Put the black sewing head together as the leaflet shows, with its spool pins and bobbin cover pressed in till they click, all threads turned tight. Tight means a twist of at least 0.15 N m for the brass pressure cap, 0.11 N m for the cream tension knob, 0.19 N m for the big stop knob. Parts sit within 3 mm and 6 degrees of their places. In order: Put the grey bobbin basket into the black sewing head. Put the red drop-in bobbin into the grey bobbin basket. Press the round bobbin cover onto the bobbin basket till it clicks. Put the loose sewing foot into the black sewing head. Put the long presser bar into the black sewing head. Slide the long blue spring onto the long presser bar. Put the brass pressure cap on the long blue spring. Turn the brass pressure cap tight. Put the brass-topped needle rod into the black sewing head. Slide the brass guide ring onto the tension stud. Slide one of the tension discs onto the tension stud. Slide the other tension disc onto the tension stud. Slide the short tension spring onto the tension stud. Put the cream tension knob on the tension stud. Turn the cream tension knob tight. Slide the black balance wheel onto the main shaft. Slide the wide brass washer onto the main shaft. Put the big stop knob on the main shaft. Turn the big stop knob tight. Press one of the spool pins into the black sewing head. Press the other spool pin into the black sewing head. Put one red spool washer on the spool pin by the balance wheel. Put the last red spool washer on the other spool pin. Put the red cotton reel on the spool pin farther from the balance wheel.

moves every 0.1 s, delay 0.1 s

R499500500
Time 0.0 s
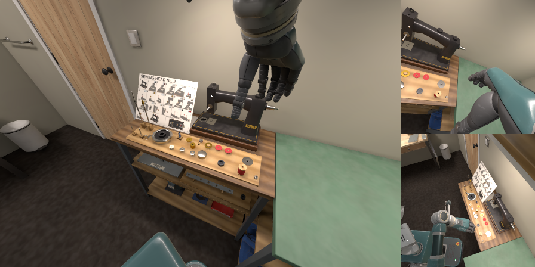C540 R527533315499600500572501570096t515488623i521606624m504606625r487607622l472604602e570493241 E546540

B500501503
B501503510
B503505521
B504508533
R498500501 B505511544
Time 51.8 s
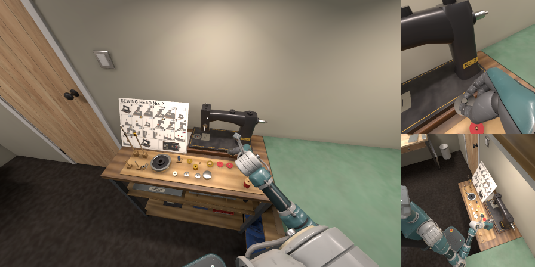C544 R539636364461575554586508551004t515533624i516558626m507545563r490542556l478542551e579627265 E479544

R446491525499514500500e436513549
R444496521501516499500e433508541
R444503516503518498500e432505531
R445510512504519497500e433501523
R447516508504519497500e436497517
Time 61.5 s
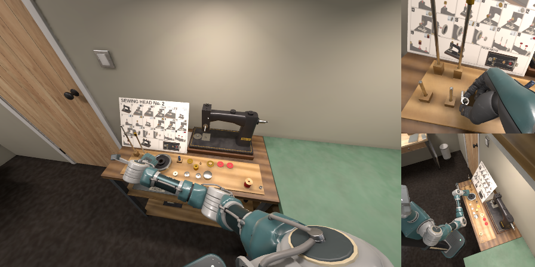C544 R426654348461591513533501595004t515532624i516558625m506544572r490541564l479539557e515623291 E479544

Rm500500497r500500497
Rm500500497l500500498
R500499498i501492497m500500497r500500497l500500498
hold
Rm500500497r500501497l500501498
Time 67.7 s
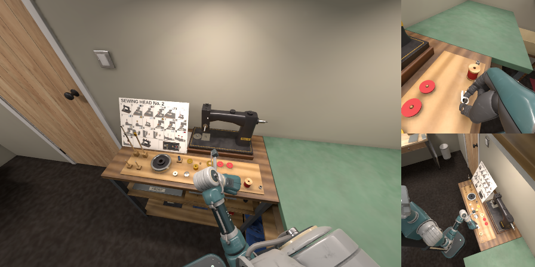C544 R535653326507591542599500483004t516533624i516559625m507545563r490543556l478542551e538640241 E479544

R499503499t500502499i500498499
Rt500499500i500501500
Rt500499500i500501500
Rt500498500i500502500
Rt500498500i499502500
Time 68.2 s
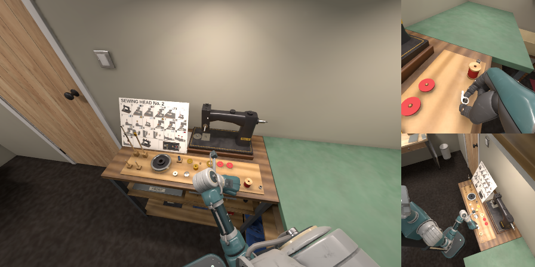C544 R534654326508591542599499483006t516531624i516560625m507545563r490543556l478542551e538640241 E479544

Rt500495500i499506500m500500502r500499501l500499501
Rt500495500i500507500r500497503l501498503
Ri500505500m500499507r500498506l501498505
Rm500497506r500499504
Rm500499506r500500503
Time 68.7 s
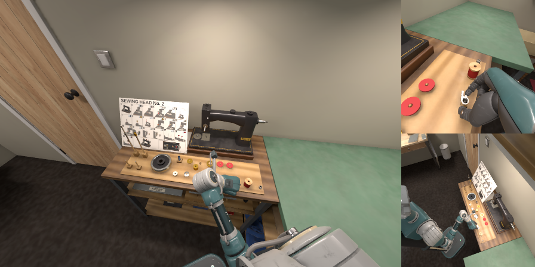C544 R534654326508591542599499483015t515526624i515568625m507544568r490540561l479539555e538640241 E479544

Rm500500505r500500502l500500502
Rr500500502
Rr500500502l500500502
Rr500500502
R500498499r500500502l500500502
R500489500501499500500
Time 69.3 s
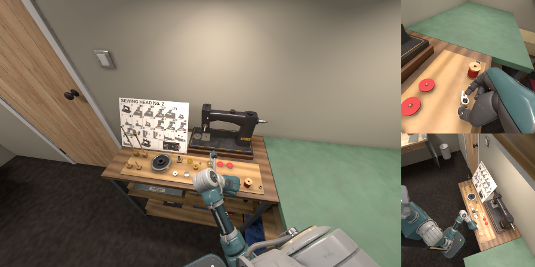C544 R534654326508591542599499483015t515526624i515568625m507543574r490540565l478539558e538640241 E479544

R500480502501497501500r500500501
R502481507503493504500
R504487513504489506500e516500503
R505494516506486507500
R505497518506484508500
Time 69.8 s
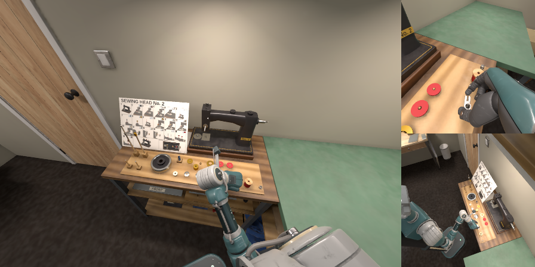C544 R535647331497589546600506495015t515526624i515568625m507543574r490540566l478539560e543640243 E479544

R505498517507483509500e530497494
R505498517507483509500e542493498
R505499514506483508500e544491496
R504499513506482507500e535491492
R503499510506481507500e524493487
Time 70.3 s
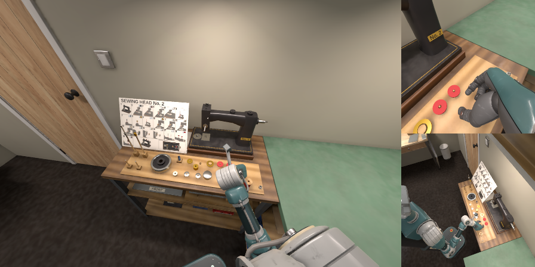C544 R537647340470581550595519525015t515526624i515568625m507543574r490540566l478539560e560637240 E479544

R503499509505481507500e524491488
R503499507505481506500e530488490
R503499506505481505500e534485492
R502500503505481505500e535483493
R501499502504481504500
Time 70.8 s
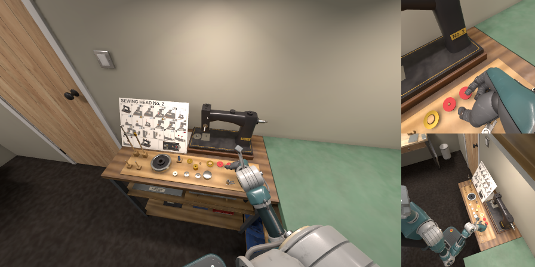C544 R538646344445573542578526557015t515526624i515568625m507543574r490540566l478539560e574631236 E479544

R501499500504481504500
R501499500504480504500
R501499499504480503500
R500498498504480503500
R500498496504481503500
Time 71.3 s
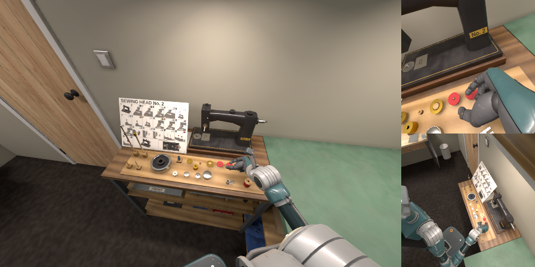C544 R537646344429566525552525582015t515526624i515568625m507543574r490540566l478539560e592619236 E479544

R499499495504480502500
R498499494504480502500
R498499494503480502500
R498498494503480501500
R498498494504480501500
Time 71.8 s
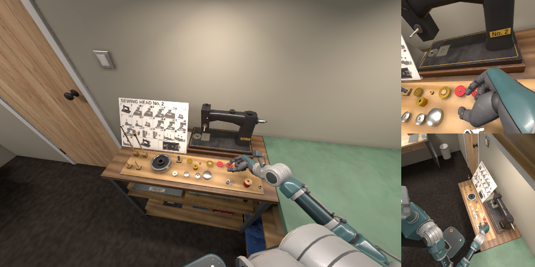C544 R537645341422562502519521596015t515526624i515568625m507543574r490540566l478539560e608602244 E479544

R498498493504481501500
R498498493503481501500
R497497493504480502500
R497497493504479502500
R496498492504479502500
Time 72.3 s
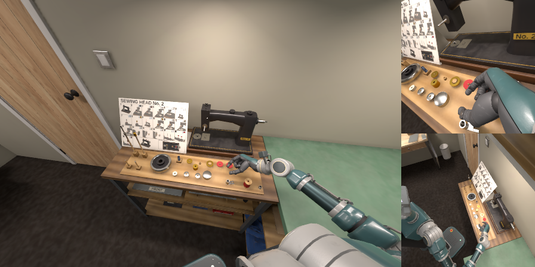C544 R536644337423561478484515598015t515526624i515568625m507543574r490540566l478539560e609599250 E479544

R497498492504480501500
R497498493504480501500
R497498493503480501500
R497499493503480502500
R497501493503481502500
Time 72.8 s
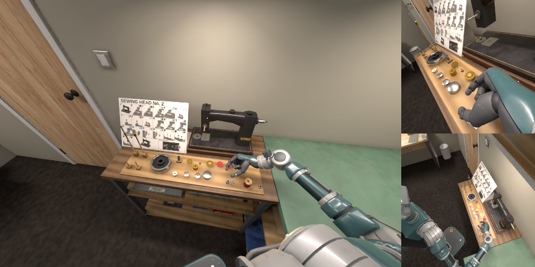C544 R535643332434560456450508586015t515526624i515568625m507543574r490540566l478539560e606602258 E479544

R497504493504481502500
R497507493504482501500
R497513494503486501500
R498517495502490500500
R499513496501494500500
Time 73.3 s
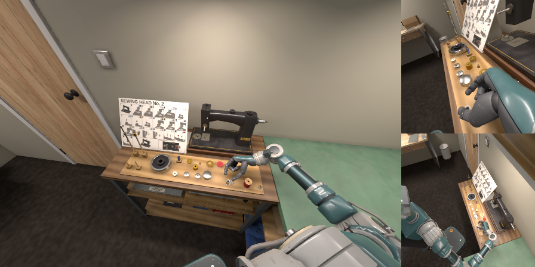C544 R535647329447561441427502568015t515526624i515568625m507543574r490540566l478539560e602606265 E479544

R499505498500498500500
hold
hold
R500504500t500501500i500499500
R500509500500499500500t500503500i500495499l501500499
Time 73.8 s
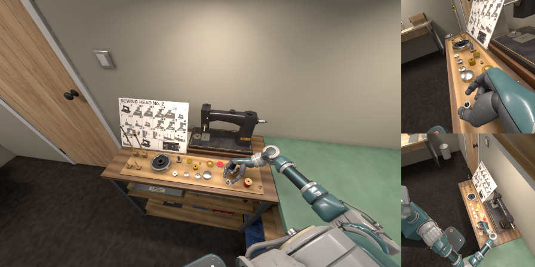C544 R535650328449561440425502566015t515526624i515568625m507543574r490540566l478539560e601607266 E479544

R499510499t500501500i500499500l501500500
R499508499t500503499i500497499
R500506498t500501500i500499500
R500503499t500503500i500496500
R499501499
